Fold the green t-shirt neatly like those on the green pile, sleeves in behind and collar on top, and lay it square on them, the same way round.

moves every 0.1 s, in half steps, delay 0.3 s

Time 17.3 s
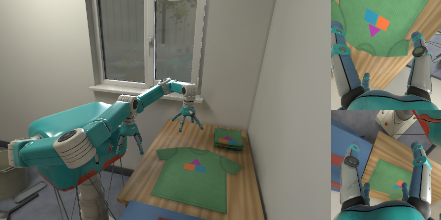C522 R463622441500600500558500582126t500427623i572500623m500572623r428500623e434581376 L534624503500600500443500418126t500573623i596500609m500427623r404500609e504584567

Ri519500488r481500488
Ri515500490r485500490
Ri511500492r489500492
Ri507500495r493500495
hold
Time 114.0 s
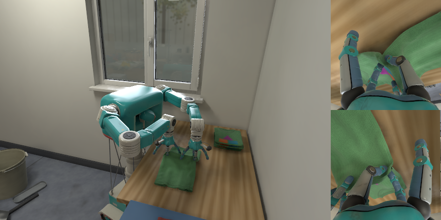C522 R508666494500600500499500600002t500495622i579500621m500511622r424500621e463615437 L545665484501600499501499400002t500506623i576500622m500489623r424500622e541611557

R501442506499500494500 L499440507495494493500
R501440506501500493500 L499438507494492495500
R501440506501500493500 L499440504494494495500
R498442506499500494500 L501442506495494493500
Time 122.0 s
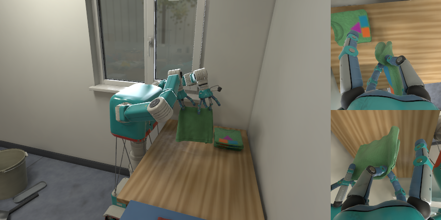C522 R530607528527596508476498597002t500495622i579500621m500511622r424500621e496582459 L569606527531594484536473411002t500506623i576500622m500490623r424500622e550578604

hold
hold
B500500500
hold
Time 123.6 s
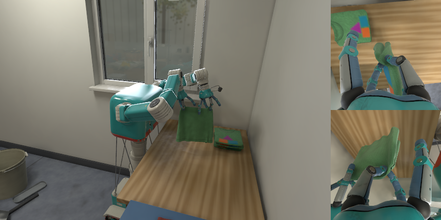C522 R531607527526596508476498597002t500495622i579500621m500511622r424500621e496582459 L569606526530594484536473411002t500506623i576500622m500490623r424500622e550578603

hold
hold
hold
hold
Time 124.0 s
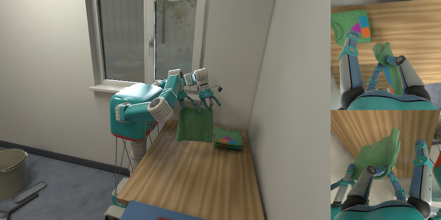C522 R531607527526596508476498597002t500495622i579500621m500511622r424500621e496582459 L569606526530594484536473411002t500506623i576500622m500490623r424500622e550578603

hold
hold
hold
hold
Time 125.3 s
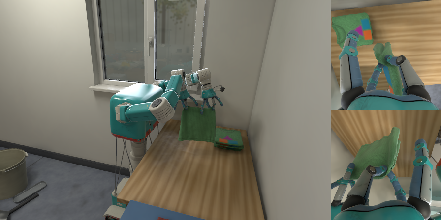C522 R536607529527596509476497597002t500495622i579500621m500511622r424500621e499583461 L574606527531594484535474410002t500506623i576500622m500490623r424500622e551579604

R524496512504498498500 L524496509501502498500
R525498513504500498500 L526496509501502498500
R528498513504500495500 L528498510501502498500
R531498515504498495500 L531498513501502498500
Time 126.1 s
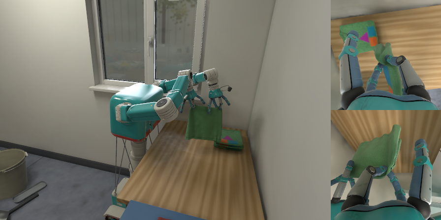C522 R549607535530594515474493596002t500495622i579500621m500511622r424500621e504585467 L587606531532594486532475409002t500506623i576500622m500490623r424500622e552580605

R541498529508498494500 L542498524503502497500
R544498531509498492500 L542498527503502497500
R543498536509498492500 L543498530503502497500
R542500537509498492500 L541498532504502495500
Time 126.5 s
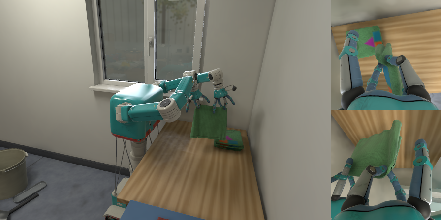C522 R558607540534592521472489595002t500495622i579500621m500511622r424500621e508587471 L596607536534593487531476408002t500506623i576500622m500490623r424500622e552580606

R542498543510496490500 L543498536504502495500
R546498548513496487500 L545498540504502495500
R549500551516496484500 L548500545505502494500
R551500555515496481500e517512532 L551500548506502492500
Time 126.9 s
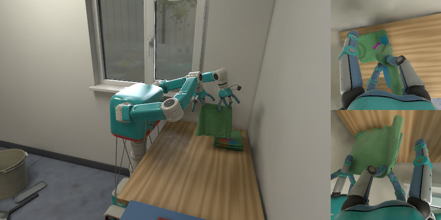C522 R567608547538589527469484594002t500495622i579500621m500511622r424500621e511589476 L605607541536593489529478407002t500506623i576500622m500490623r424500622e554581608

R552500559517496480500 L553500552506502492500
R553500562518496478500 L551498555508502494500
R551500560519496477500 L551498555508502494500
R550500559519496477500 L548500552506502492500
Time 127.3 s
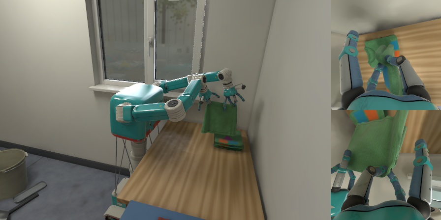C522 R580608561548579539463477590002t500496622i579500621m500511622r425500621e516593485 L618608553540591492526480405002t500506623i576500622m500490623r424500622e556582613

R547502557518498478500 L545500553506502492500
R541502554517498480500 L542500550506502492500
R535502549517498483500 L536502545505502494500
R530502543516498487500 L528500541
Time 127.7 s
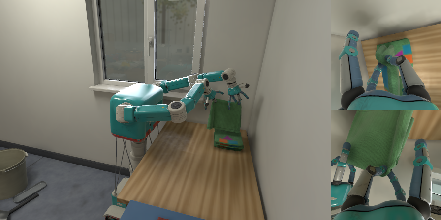C522 R592609574558564550457472586002t500496622i579500621m500511622r425500621e519599494 L630608565545589497524484404002t500506623i576500622m500490623r424500622e558583617

R525502539515496489500 L525500539504500498500
R520502535512498489500 L520502535504500498500
R517504532512498492500 L519504531
R516504531511498493500 L516504531501500498500
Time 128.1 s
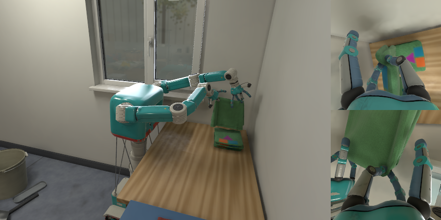C522 R599610584563552557452468582002t500496622i579500621m500511622r425500621e521603499 L636609573547588498523486404002t500506623i576500622m500490623r424500622e559584620

R514504530511498493500 L513504529504500498500
R511504527508498494500 L512502526
R509504523508498494500 L509502523
R506504521507500495500 L508504522502500501500
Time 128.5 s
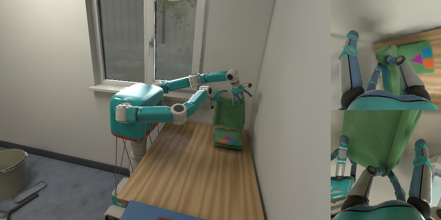C522 R604611591565544563449464578002t500496622i579500621m500512623r425500621e522607506 L641611581548588500523488403002t500506623i576500622m500490623r424500622e560585623

R505504519507500495500 L508504519
R504502517507500495500 L504502517
R504502517505498497500 L503502515501500498500
R503502515504498498500 L503502515503500500500
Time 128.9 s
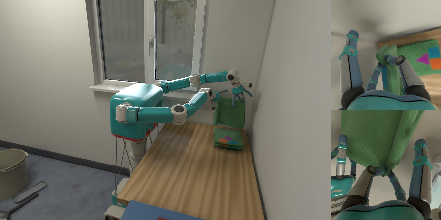C522 R606613596566537565447462576002t500496622i579500621m500512623r425500621e522610510 L643612586547588502523490403002t500506623i576500622m500490623r424500622e561585625

R500504513504500498500 L501502514
R500502510504500498500 L500502510
R500500510504500498500 L500500510
R500500510503500497500 L500500510
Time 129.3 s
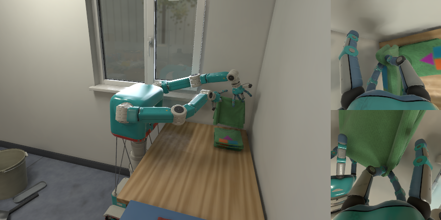C522 R607614599566533567445460573002t500496622i579500621m500512623r425500621e522612514 L645613589547588503523491403002t500506623i576500622m500490623r424500622e562586627

R498502509503498497500 L500500510502500501500
R498502509 L500502510
R499500507503500500500 L498500506
R499498504 L499498504
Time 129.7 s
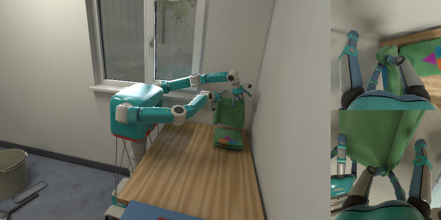C522 R608615601566531568445459572002t500496622i579500621m500512623r425500621e521613515 L645614591547588503523491403002t500506623i576500622m500490623r424500622e562587629

hold
hold
hold
hold
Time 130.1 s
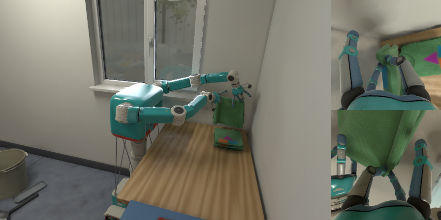C522 R608616603566529569444458572002t500496622i579500621m500512623r425500621e521614516 L645615593547588504523492403002t500506623i576500622m500490623r424500622e562587630

hold
R497496500 L497496500
R496496499
L496496502
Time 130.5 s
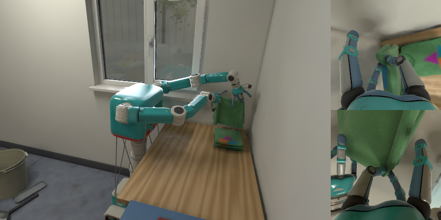C522 R608616602566529569444458572002t500496622i579500621m500512623r425500621e521614516 L645615592547588504523492403002t500506623i576500622m500490623r424500622e562587630

hold
hold
hold
hold
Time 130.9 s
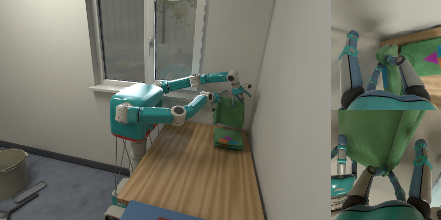C522 R608616602566529569444458572002t500496622i579500621m500512623r425500621e521614516 L645615592547588504523492403002t500506623i576500622m500490623r424500622e562587631

hold
hold
hold
hold
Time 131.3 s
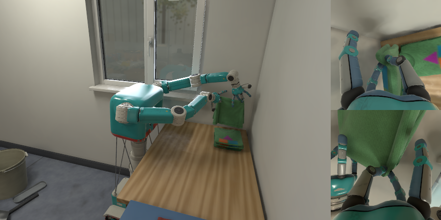C522 R608616602566529569444458572002t500496622i579500621m500512623r425500621e521614516 L645615592547588504523492403002t500506623i576500622m500490623r424500622e563587631

hold
hold
hold
hold
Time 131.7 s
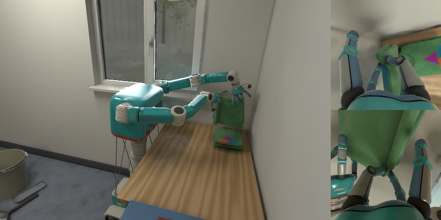C522 R608616602566529569444458572002t500496622i579500621m500512623r425500621e521614516 L645615593547588504523492403002t500506623i576500622m500490623r424500622e563587631

hold
hold
R499500502 L497500500
R499502502 L498502499
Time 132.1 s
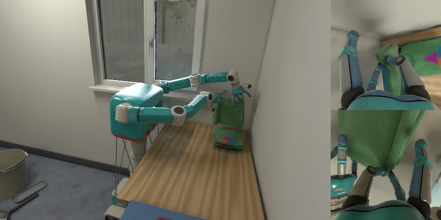C522 R608616602566529569444458572002t500496622i579500621m500512623r425500621e521614516 L645615593547588504523492403002t500506623i576500622m500490623r424500622e563587631

R497504500 L500504500
R496506499 L498504499
R498506499 L497506500
R498504499498498499500 L497506500
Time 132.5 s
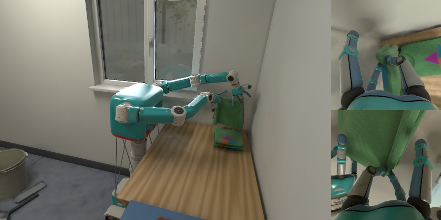C522 R608616602566529569444458572002t500496622i579500621m500512623r425500621e521615516 L645616592547588504523492403002t500506623i576500622m500490623r424500622e563587631

R496506499 L498506499498502499500
R497508497497500500500 L498506496
R498508496 L498508496
R498508496497500500500 L497510495499500502500
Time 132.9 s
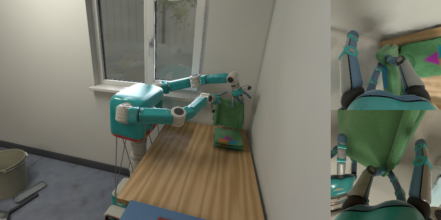C522 R608618602566530569444459571002t500496622i579500621m500512623r425500621e521616516 L645618592547588504523492403002t500506623i576500622m500490623r424500622e563588632

R498508493496500502500 L498508493
R496506492496500502500 L496506492498500499500
R495504488495500503500 L495506488
R493504484492500504500 L494504485497502500500
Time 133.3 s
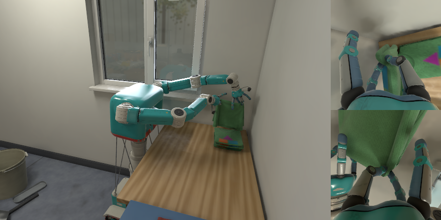C522 R608621601566532568444460573002t500496622i579500621m500512623r425500621e521617515 L645620591547588502522491403002t500506623i576500622m500490623r424500622e563590632

R491504477489502504500e502486478 L492504475
R490504471486502504500 L490502471497500500500
R489502470485502506500 L490504468496500499500
R488506467484502507500 L490506465
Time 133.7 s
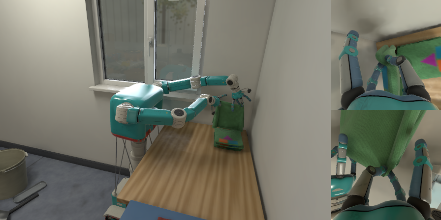C522 R607623598565537567445462575002t500496622i579500621m500512623r425500621e521617513 L644622588547588501522489403002t500506623i576500622m500490623r424500622e564590632

R488508467482502509500 L488510467497502500500
R488510467481502510500 L488512464496502499500
R490514468481502510500 L488516467494502501500
R490518468481502510500 L490518468494502501500
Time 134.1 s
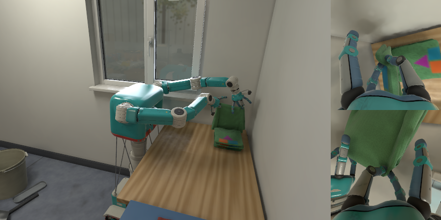C522 R605625590564547560448469580002t500496622i579500621m500511623r425500621e522613507 L642624580547588499521487403002t500506623i576500622m500490623r424500622e563591628

R490520468481502510500 L490520468493502499500
R490520468481500510500 L490520468493502499500
R490520471484500510500 L490520471494502501500
R492518472485500509500 L492522472494500501500
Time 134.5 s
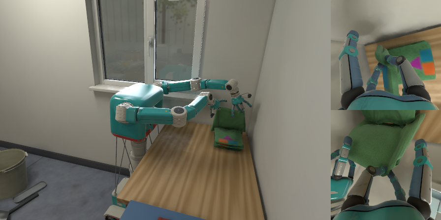C522 R603629582561560551452476585002t500496622i579500621m500511622r425500621e521610504 L640629573546588494520483403002t500506623i576500622m500490623r424500622e563593625

R492518475485500509500 L490522474493500499500
R492520478488500508500 L492520478493502499500
R491520480488500508500 L494518479493502502500
R492520478489500507500 L492518478493502502500
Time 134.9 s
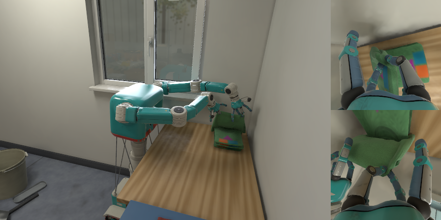C522 R601635576556570543453484587002t500496622i579500621m500511622r425500621e521609502 L639634566546588490520479404002t500506623i576500622m500490623r424500622e563597623

R494516482491500505500 L492518481494500501500
R494516485491500505500 L494516485496500499500
R493514486492500506500 L493514486496502499500
R495512488493500505500 L495514488494502501500
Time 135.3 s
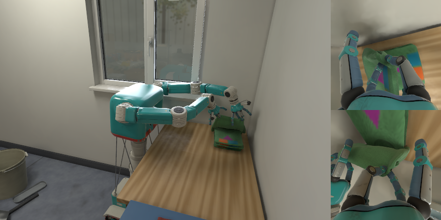C522 R600640571552577537454488588002t500496622i579500621m500511622r425500621e521609501 L637639561545588485519474405002t500506623i576500622m500490623r424500622e564599622

R496512489495500503500 L496512489494500501500
R496510489495500503500 L495510491496500499500
R495508491495500503500 L495508491
R495508493495498503500 L496508492497500500500
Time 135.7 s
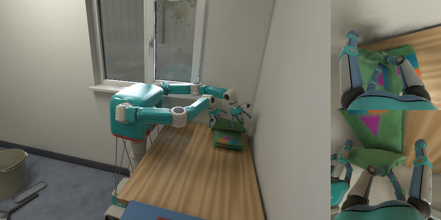C522 R599644567549581532455492589002t500496622i579500621m500511622r425500621e521610501 L637643558545587481519470406002t500506623i576500622m500491623r424500622e564603621

R498508493 L496508492496500502500
R497506495496500502500 L497506495
R497502497 L497502497
R497498500500500500500
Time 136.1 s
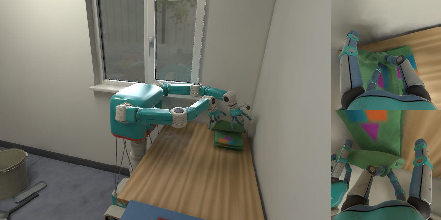C522 R599646566547583530454494589002t500496622i579500621m500511622r425500621e521610501 L636646556545587479519468407002t500506623i576500622m500491623r424500622e564604621

hold
hold
hold
R497500497499500502500 L497500497498500499500
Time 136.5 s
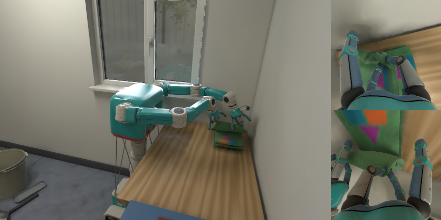C522 R598647565546584529455494589002t500496622i579500621m500511622r425500621e521610501 L636647555545587479519468407002t500506623i576500622m500491623r424500622e564604621

R497502495 L497502495496500499500
R496504492496500502500 L498504493
R496506492496500502500 L496506492497502500500
R495508491495500503500 L495508488497502500500
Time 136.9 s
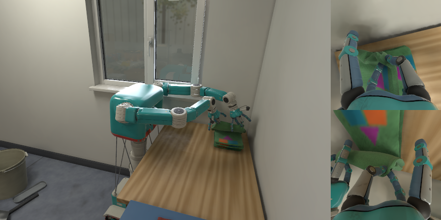C522 R598648564545584529455494589002t500496622i579500621m500511622r425500621e521610500 L636647554545587478519467407002t500506623i576500622m500491623r424500622e564605621

R495510488495500503500 L495510488494500501500
R494512485495500503500 L496512486494500501500
R494514482493502505500 L494514485494502501500
R494516482492502506500 L492516481493502499500
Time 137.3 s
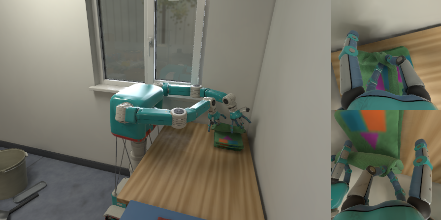C522 R598650562544586526455496589002t500496622i579500621m500511622r425500621e521611500 L635649552544586476518465408002t500506623i576500622m500491623r424500622e564606620

R494516482492500506500 L494518479492500501500
R492518481492500506500 L494518479492500501500
R492518475492502506500 L492518478492502501500
R492518478492502506500 L492518478492502501500
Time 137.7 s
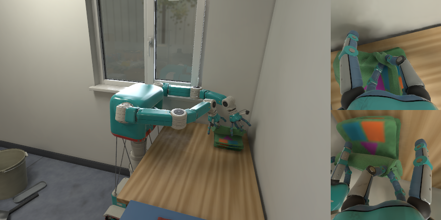C522 R597654558540589521456499590002t500496622i579500621m500511622r425500621e521612499 L634653548544585471518460410002t500506623i576500622m500491622r424500622e564609619

R492516481492500506500 L492518478493502502500
R492516481493500505500 L492514481493502502500
R492514481493500505500e499498494 L492514481492502501500
R494512482493500505500 L493512484
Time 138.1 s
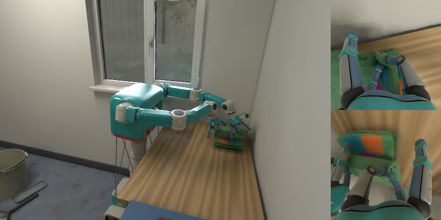C522 R596659553536592515457502590002t500495622i579500621m500511622r425500621e521613498 L633658543543584466518455412002t500506623i576500622m500491622r424500622e563612617

R494510485496500505500 L493512486494502501500
R493508486497500503500 L493508486494502501500
R496506489496500502500 L495506488
R496506492496500502500 L495504491497500500500
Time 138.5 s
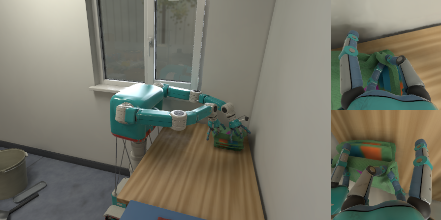C522 R594663549532594511456504590002t500495622i579500621m500511622r425500621e521613498 L632662539542582461517451414002t500507623i576500622m500491622r424500622e562615615

R495504493497500503500 L496504492
R495502493 L497504495497502500500
R497502495 L497502495497502500500
hold
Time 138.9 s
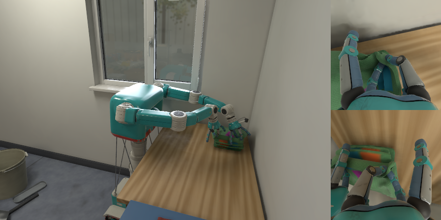C522 R594665547531595509456506590002t500495622i579500621m500511622r425500621e521614497 L631664537541581459517449416002t500507623i576500622m500491622r424500622e562617614

hold
hold
R498496499499500502500
L498498499
R499498502t500518486i501500499m500473480r498500500 Lt500479485i502500499m500527479r498500499
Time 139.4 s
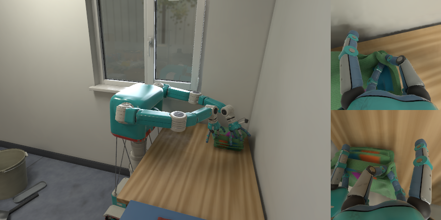C522 R593665546530595509457505590002t500495622i579500621m500511622r425500621e520614496 L631664536540581457516448416002t500507623i576500622m500491622r424500622e561618613

Rt500506494i508500495m500486491r490500495 Lt500492493i510500495m500514491r490500495
Rt500491500i511500493m500503499r488500493 Lt500507498i515500491m500496499r485500491
Rt500486501i511500493m500509501r486500491 Lt500512500i514500491m500489501r486500491
Rt500486501i511500492m500511502r487500491 Lt500512500i510500493m500487502r490500493
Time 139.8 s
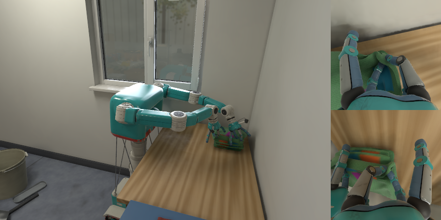C522 R593665546529595508457506590002t500495622i579500621m500511622r423500621e521614497 L631664536540581458516448416002t500507623i576500622m500491622r424500622e561618613

Rt500490501i508500493m500510503r490500493 Lt500509501i508500493m500487503r491500493
Rt500497500m500504501 Lt500503500m500489502
Lt500499500m500490502r497500497
Ri502500498 Li502500498
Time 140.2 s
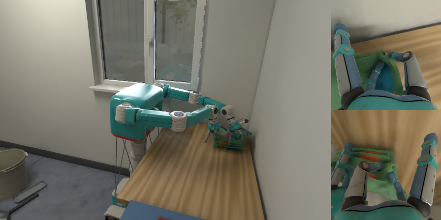C522 R593665546529595508456506590026t500480623i594500610m500519623r405500610e521614497 L631664535540581457516448416023t500520623i594500611m500484622r407500611e561618613

Rm500499500 Li502500498
R498496499t500504499i502500498m500493498r501500500 L499500502i502500498m500492503
Rt500506498i499500501m500491497r503500503 Lt500498499i503500497m500499500
Ri497500502r505500504 L497500500t500494498i502500498m500506498r503500503
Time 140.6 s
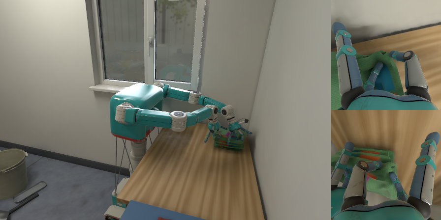C522 R593665546529595508456506590027t500479623i593500612m500520623r405500609e521614497 L631664535540581457516448416025t500520623i593500612m500481622r404500609e561618613

R496498499i497500502m500497499r504500503 L497500500t500493497i499500501m500508497r505500504
R495496496t500500501i499500501 L498498496i497500503r505500504
R495496493t500499501i498500501m500502501 L496496492t500497499i496500503m500503499r505500504
R495494493i499500501 L495492491498500499500t500500501m500499501r505500504
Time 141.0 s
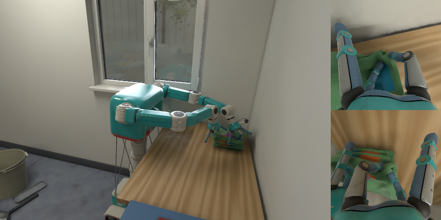C522 R593665545529595508456506590014t500485621i590500614m500513621r409500613e521614496 L631664535540581457516448416019t500516622i591500613m500484621r405500609e561618612

R492494494i501500499m500502501 L495492491t500502502i499500500m500497502r505500504
R491494492t500499500m500502501r498500499 L495492491i501500499m500497502
R493492489i503500497r497500498 L496492489500500497500r501500500
R494492492r497500497 L496492489m500498501r498500498
